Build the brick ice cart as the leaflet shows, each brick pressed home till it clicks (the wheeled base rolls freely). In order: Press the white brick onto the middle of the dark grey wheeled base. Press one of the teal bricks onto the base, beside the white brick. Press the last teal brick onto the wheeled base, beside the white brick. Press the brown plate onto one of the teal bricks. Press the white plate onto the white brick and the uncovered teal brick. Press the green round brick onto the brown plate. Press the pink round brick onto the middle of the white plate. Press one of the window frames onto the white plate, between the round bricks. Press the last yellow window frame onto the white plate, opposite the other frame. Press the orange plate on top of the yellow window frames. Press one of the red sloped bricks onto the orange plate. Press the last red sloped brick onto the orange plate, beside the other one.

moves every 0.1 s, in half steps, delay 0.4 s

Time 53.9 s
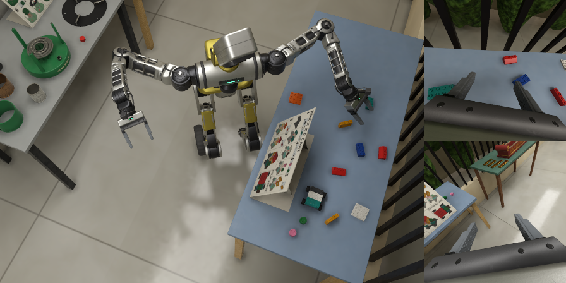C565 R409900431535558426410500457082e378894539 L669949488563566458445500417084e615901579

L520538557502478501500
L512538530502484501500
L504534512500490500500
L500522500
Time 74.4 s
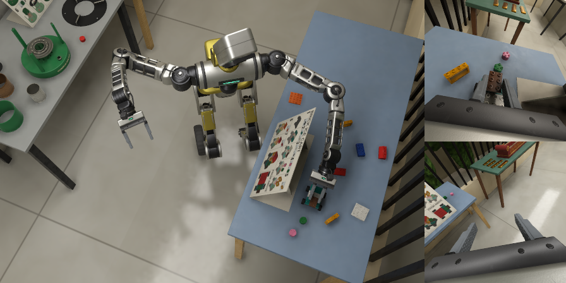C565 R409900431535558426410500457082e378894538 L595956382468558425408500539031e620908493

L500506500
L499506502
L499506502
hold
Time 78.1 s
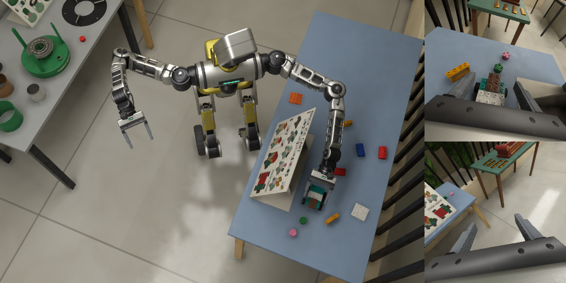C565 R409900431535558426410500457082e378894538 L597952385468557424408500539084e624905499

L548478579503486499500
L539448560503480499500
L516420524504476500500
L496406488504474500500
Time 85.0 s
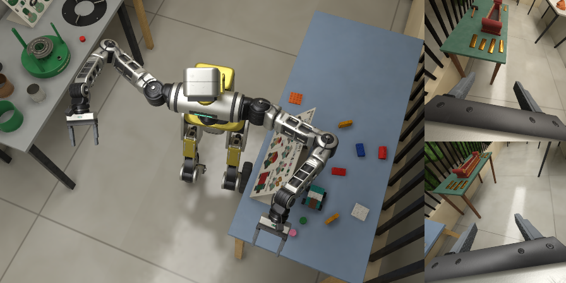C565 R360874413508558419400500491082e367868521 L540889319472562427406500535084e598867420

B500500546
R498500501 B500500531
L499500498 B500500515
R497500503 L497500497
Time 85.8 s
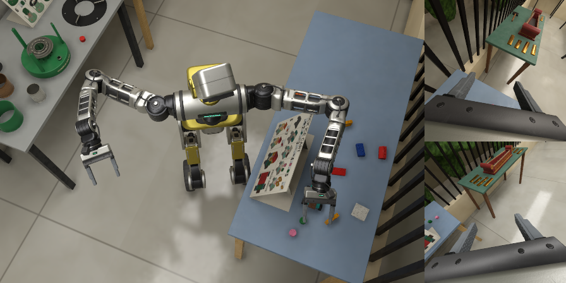C565 R383874381530558424407500464082e360868490 L583889342494562422400500508084e609867452

L531528514504486499500
L546544521506480500500
L555556526508476500500
L566566531510470501500
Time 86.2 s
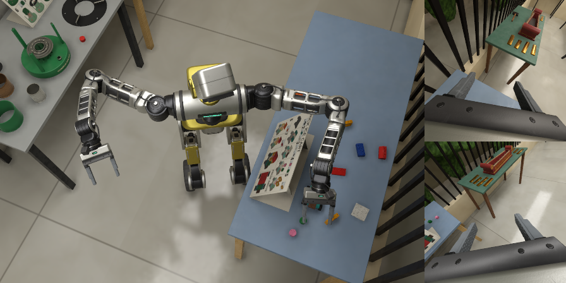C565 R383874382530558424407500464082e360868491 L582889341494562422400500508084e609867451

L573572535512466502500
L575576536512466502500
L575576536512466502500
L574576538511464504500
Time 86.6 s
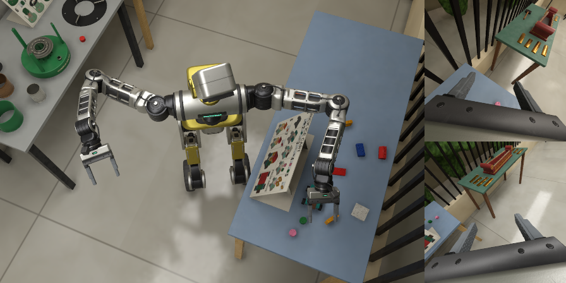C565 R383874382530558424407500464082e360868491 L592899346506566425400500492084e611870456

L574576538511464504500
L574576538509466505500
L572576537509466505500
L572574537511466506500
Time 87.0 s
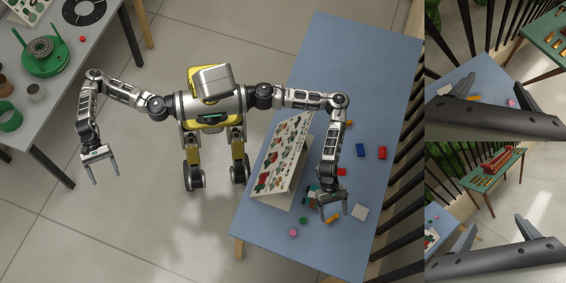C565 R383874382530558424407500464082e360868491 L608915354523573435406500467084e612873460

L570574537510466507500e501506490
L570576539508466507500e498506487
L570574539508466507500e497506482
L568576538508466509500
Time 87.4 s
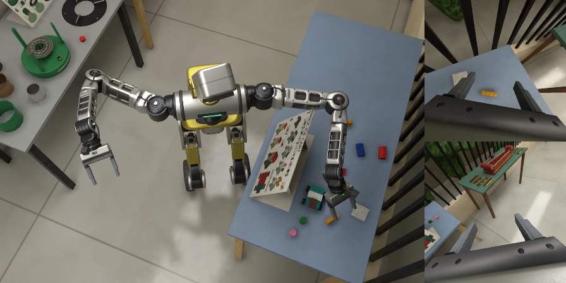C565 R383874382530558424407500464082e360868491 L624931362535578448417500444084e612876461

L561576534506468508500
L546568527506474506500
L528554517505482504500
L514542509501490503500
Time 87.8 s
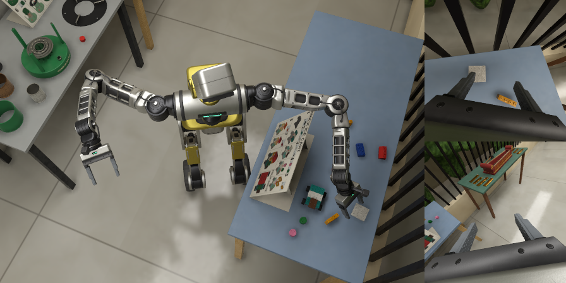C565 R383874382530558424407500464082e360868491 L639948370541583463434500425084e611878457

L507534504499494502500
L502518501
hold
hold
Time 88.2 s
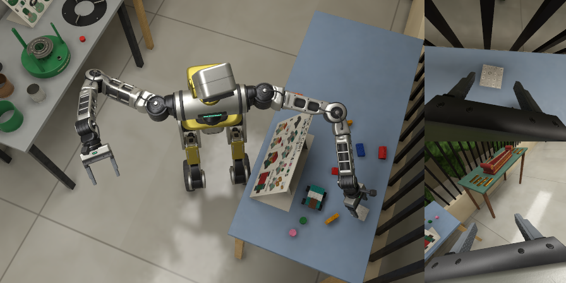C565 R383874382530558424407500464082e360868491 L647960375543586473447500415084e610880453

L500500500
L502502501
L508510496
L511520493502502501500
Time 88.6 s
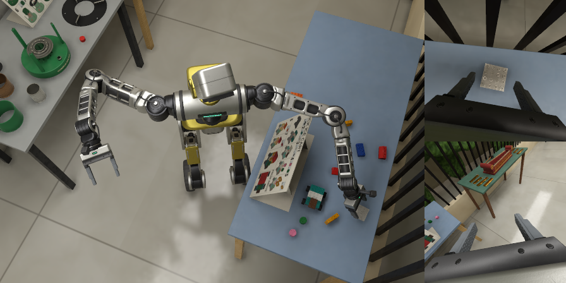C565 R383874382530558424407500464082e360868491 L648964375543586474449500414084e609882451

L514526490
L515528492
L510526495
L505520497
L503514499
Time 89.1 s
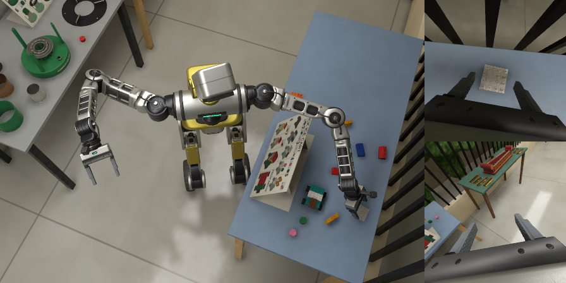C565 R383874382530558424407500464082e360868491 L650967374543587474448500414084e608884447

L501512498
hold
hold
hold
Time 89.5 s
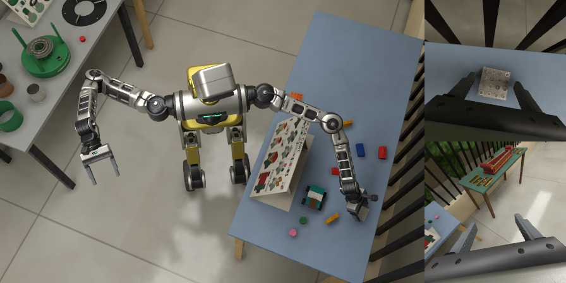C565 R383874382530558424407500464082e360868491 L652972373543587474448500415084e607886445

L500500500500500500460
L500500500500500500460
L500500500500500500460
L500500500500500500490
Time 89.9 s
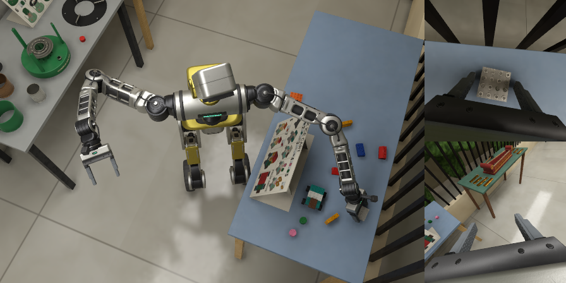C565 R383874382530558424407500464082e360868491 L652973373543587474448500415084e606887444

L500490500500500500490
L500472500500500500490
L497452503500504500500
L487442507500510500500
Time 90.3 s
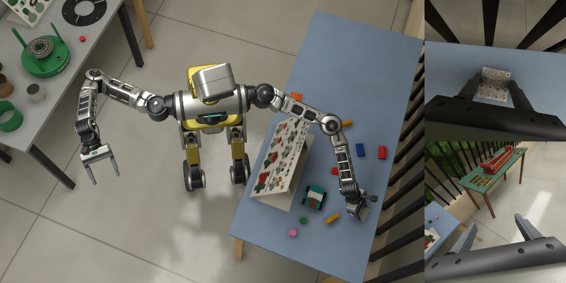C565 R383874382530558424407500464082e360868491 L652973373543587474448500415063e606887444

L477446512500520500500
L465458516500528500500
L460470519500534500500
L459478518500536500500
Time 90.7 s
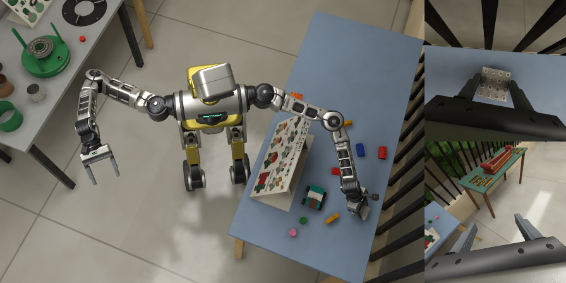C565 R383874382530558424407500464082e360868491 L651965373542587473445500416063e609883449

L458484520500534500500
L458486520501534503500
L458488520501534503500
L456490520500534500500
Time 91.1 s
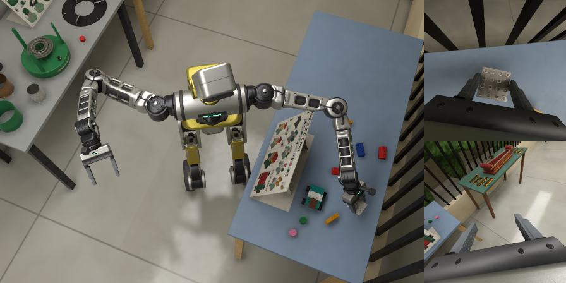C565 R383874382530558424407500464082e360868491 L643957377535586464427501431063e612879461

L456490520500536500500
L458490520500536500500
L458490520499534502500
L457490522499534502500
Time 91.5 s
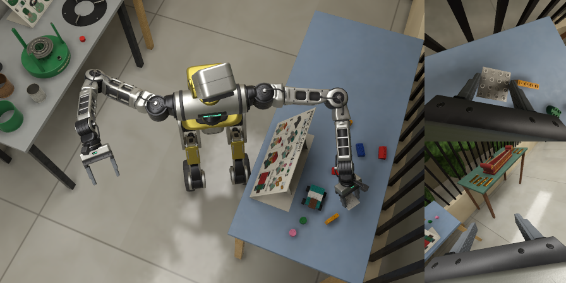C565 R383874382530558424407500464082e360868491 L634955381525587457413501451063e613878471

L457488522500534500500
L457488522500536500500
L455490522500536500500e493502529
L457490522500534500500e493504529
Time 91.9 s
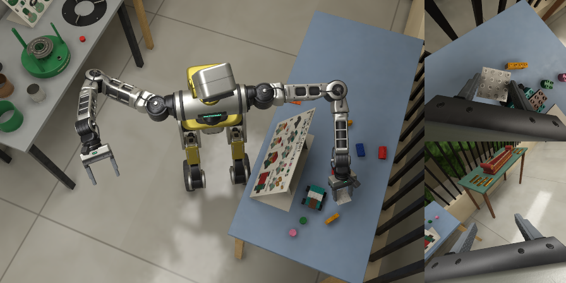C565 R383874382530558424407500464082e360868491 L625952386512587452403500475063e612877479

L457490522502534501500e494502525
L457492522502536501500e493500521
L457496524500536500500
L459500523499534502500
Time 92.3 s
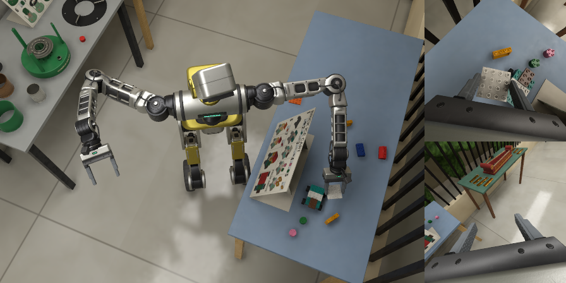C565 R383874382530558424407500464082e360868491 L615950391500587450400501501063e611877486

L464506520499530502500
L474512515500524500500
L484520510500518500500
L492526504502510501500
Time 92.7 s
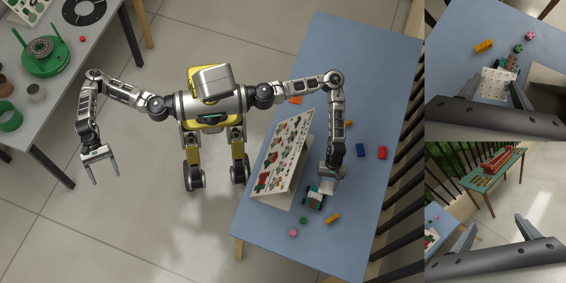C565 R383874382530558424407500464082e360868491 L607949395489587451403501523063e611877489

L497524501502506501500
L500512500500502500500
hold
hold
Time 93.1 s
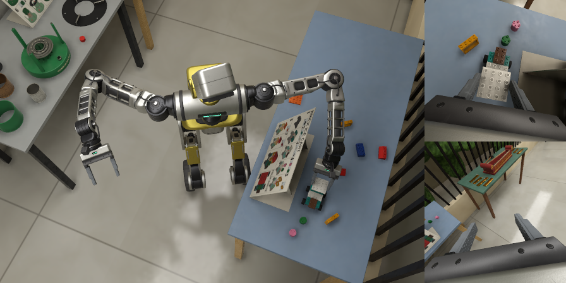C565 R383874382530558424407500464082e360868491 L602953398480587454408500539063e611877489

hold
hold
hold
hold
L494502486
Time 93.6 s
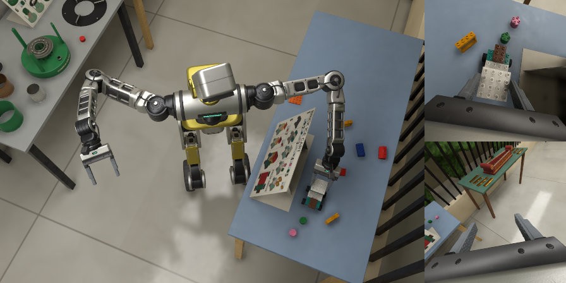C565 R383874382530558424407500464082e360868491 L602954398480587454408500540063e611877488

L488506473
L488512473
L491516481
L495516490
L499514496
L500510500
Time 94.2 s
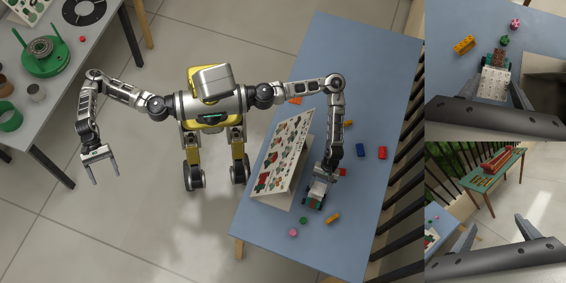C565 R383874382530558424407500464082e360868491 L601955394480587455408500540063e611877486

L500508500
L500506500
L500506500
hold
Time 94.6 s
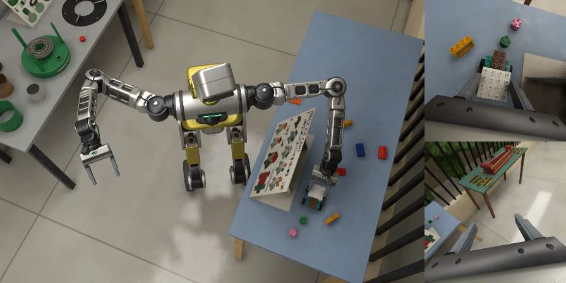C565 R383874382530558424407500464082e360868491 L600958392480587454408500540063e612877481

L499504502
hold
hold
hold
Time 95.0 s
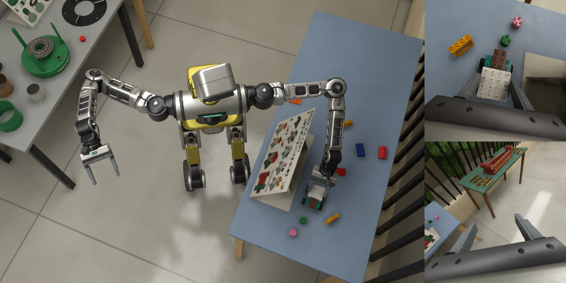C565 R383874382530558424407500464082e360868491 L600960392480587454408500540063e612877481

L500502500502500501512
hold
hold
L500494500
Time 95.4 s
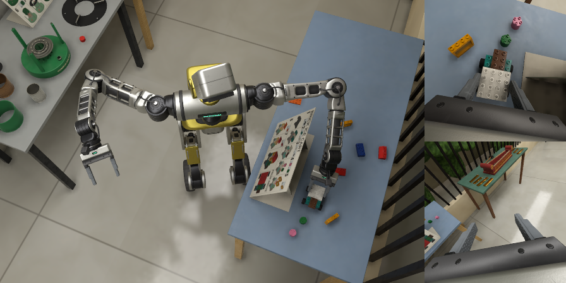C565 R383874382530558424407500464082e360868491 L600960392480587454408500540063e612877481

L500486500498500499500
L500480500
L500480500
L501486498
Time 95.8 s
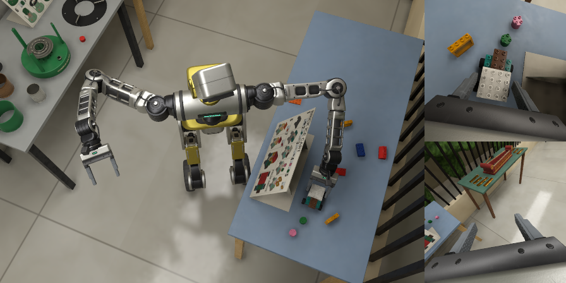C565 R383874382530558424407500464082e360868491 L600960393480587455408500540075e612877481

hold
hold
hold
L500500500500500500460
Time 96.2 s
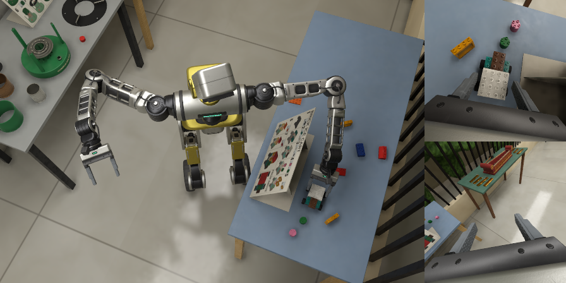C565 R383874382530558424407500464082e360868491 L600956393480587454408500540075e612877483

L499500502500500500460
L501500503500500500460
L502500501500500500461
hold
hold
